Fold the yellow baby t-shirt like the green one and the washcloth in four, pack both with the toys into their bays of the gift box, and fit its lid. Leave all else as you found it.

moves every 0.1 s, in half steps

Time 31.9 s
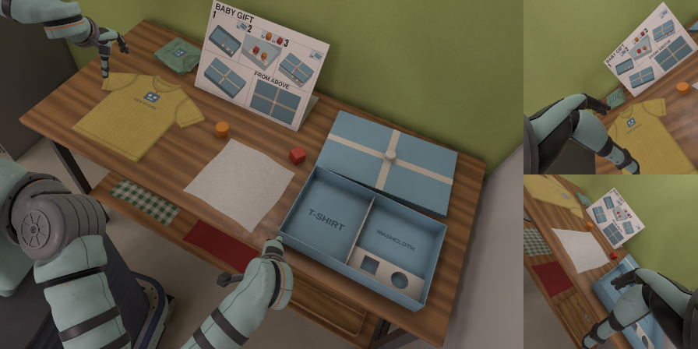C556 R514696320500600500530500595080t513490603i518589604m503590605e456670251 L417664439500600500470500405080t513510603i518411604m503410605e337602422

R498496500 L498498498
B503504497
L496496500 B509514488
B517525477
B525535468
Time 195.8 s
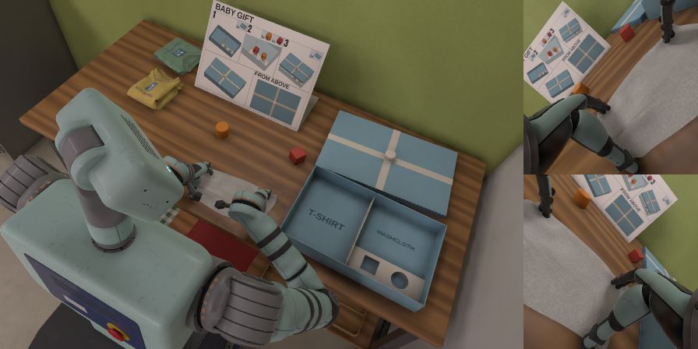C556 R511744379500600501548499588080t513489603i518590604m503592605e545721303 L469744400500600501452501412080t513510603i518411604m504407604e387727380

R496500492i500499500 L496500494t499500500m500506502
R496500492m500495501 L496502492m500508502
R496502494 L496502492
R496502494 L496502492m500508501
R496500494m500495501 L496502494m500508501
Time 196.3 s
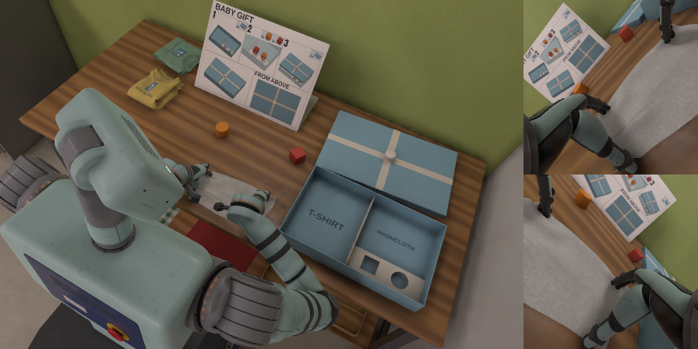C556 R510744378501600501548499588080t513489603i518589604m503591605e545722302 L468744399501600501452502412080t513511603i518411604m503409605e387728379

Lm500508501
Rm500495501
R498502498
hold
Rm500495501 Lm500506502
hold
Lm500505502
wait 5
Rm500495502 Lm500504501
hold
hold
hold
hold
Lm500504500
Lm500503500
hold
hold
Rm500495500
hold
hold
hold
hold
Rm500496501 Lm499502501
hold
hold
hold
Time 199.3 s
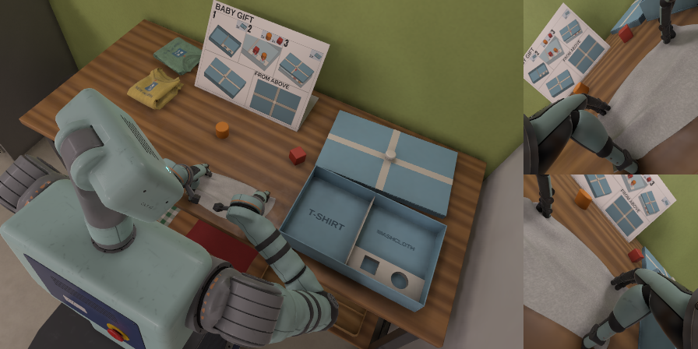C556 R510744378501600501548499588080t513489603i518589604m503589605e545722302 L468744398501600501452501412080t513511603i518411604m503411605e387728379

Lm500502501
Rm500497502 Lm500502502
hold
hold
Lm500502501
hold
hold
Rm500497500 Lm500502500
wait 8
Lm501501500
hold
Rm501498501
Lm500501501
hold
hold
Rm500498501
hold
hold
hold
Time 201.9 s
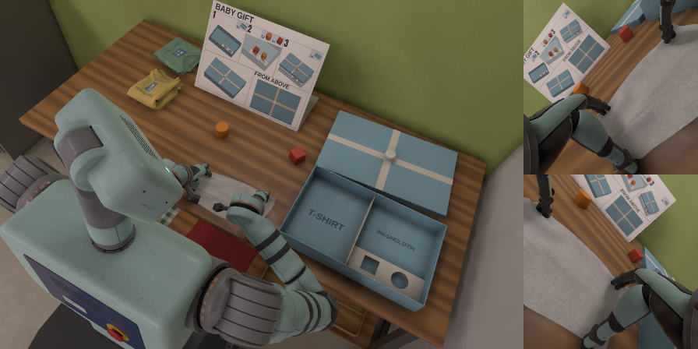C556 R510744377501600501548499588080t513489603i518589604m504590605e545722302 L468744398501600501452501412080t513511603i518411604m503410605e387728379

R500492498t500509501i500491501m500495500 L498494500
R500484498498498502500m500490500 L498484502
R500476500498496502500t500508501i500492501m500489500 L496476502496500502500
R498472500498492502500t500506500i500495500m500496499 L494472502m500499500
R496474500500490502500m500496500 L494474502
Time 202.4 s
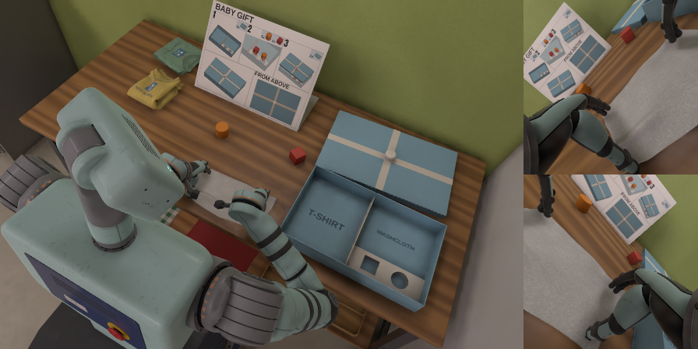C556 R510740378499600500545501589067t513499604i518579605m504579605e545721303 L467740399500600499452499412080t513511603i518411604m504411606e389729378

R498478500500486500500t500508501i500494501m500499500 L496476504
R498480504500482500500t500501500i500499500m500498500 L494478508
R494480506500476500500 L493480512
R492482508500472500500m500499500 L493480514e501494514
R489482509500470500500 L493482516
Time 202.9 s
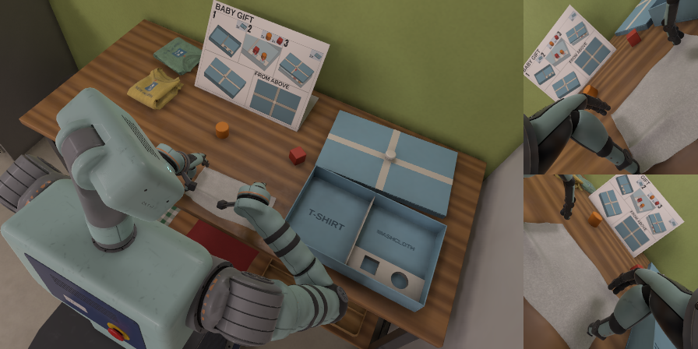C556 R509735379500600500526501596062t513502605i518576605m504577605e550717305 L466734402500600499452499412080t513511603i518411604m504410606e390728379

R487484509500470500500 L493484518
R487486509500468500500 L493486518
R487488509500468502500 L493486520
R487490511500468502500 L491486520
R485494509500468500500 L491488522
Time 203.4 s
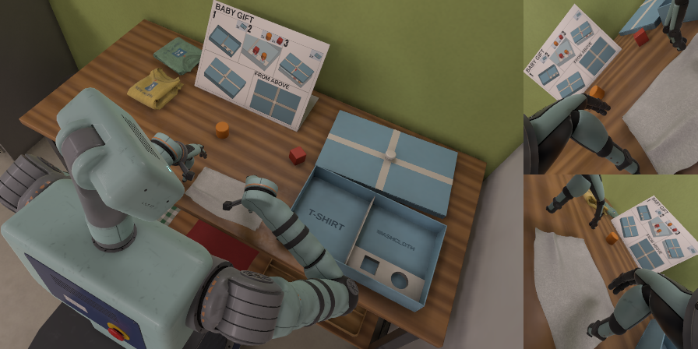C556 R506732382500600499496501600062t513502604i518576605m504577605e555711308 L464731407500600499452499412080t513511603i518411604m504410606e390727382

R485494509502468500500 L493488522
R487496509502470502500 L491486522
R488498507500470502500 L491486520
R486498507500470500500 L491486522
R487498509500472500500 L491486524
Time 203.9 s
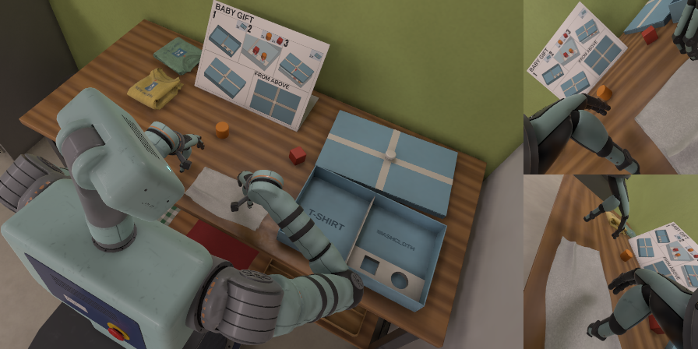C556 R502732385500600499466500594062t513502604i518576605m504577605e557708310 L462728414500600499452499412080t513511603i518411604m504410606e389725386

R485500509500472502500 L489488525
R486502507500472500500 L488488527
R486502507500472500500 L488486527
R485502509502470502500 L488488527
R483504509502470500500 L488490527
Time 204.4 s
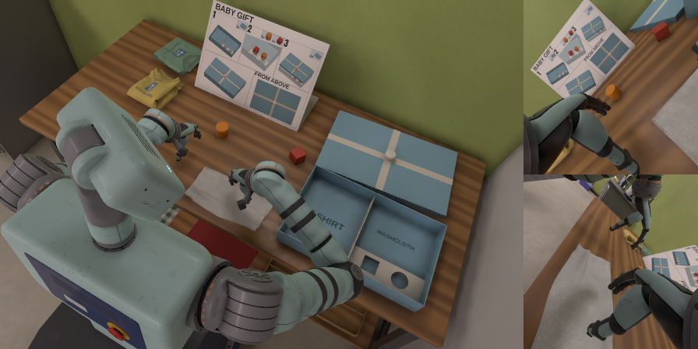C556 R499733388500600499444500583062t513502604i518576605m504577605e557706314 L459726421500600499452499412080t513511603i518411604m504410606e386721389

R483506509500472500500 L488488529
R485508509500472500500 L486488531
R485508509500472500500 L486490529
R486508507500476500500 L488490527
R486508505500478500500 L491490526
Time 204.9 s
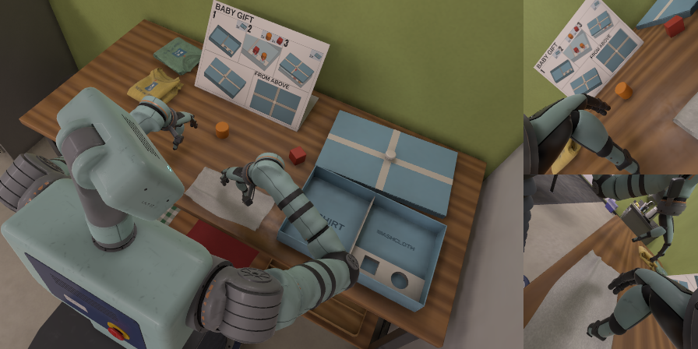C556 R494736391500600499422500563062t513502604i518576605m504577605e555705320 L455723431500600499452499412080t513511603i518411604m504410606e384718393

R488506505500482500500 L491492520
R492506504500486500500 L493494516
R494504502502488500500 L493496512
R494502502502492500500 L496496508
R496500500500496500500 L498496504
